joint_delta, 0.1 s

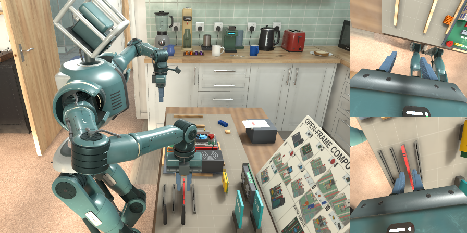R joints 101 71 -108 117 -90 81 -44, 390 -315 70, 0 0 -100, 100 0 0, 20. L joints 127 76 -113 141 -75 92 63, 283 268 162, 0 0 -100, 0 -100 0, 62. Torso joints 393. Base. Camera 376 -1080 683, -2 91 -42, 100 2 0

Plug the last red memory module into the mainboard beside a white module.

R487496496497489486503500
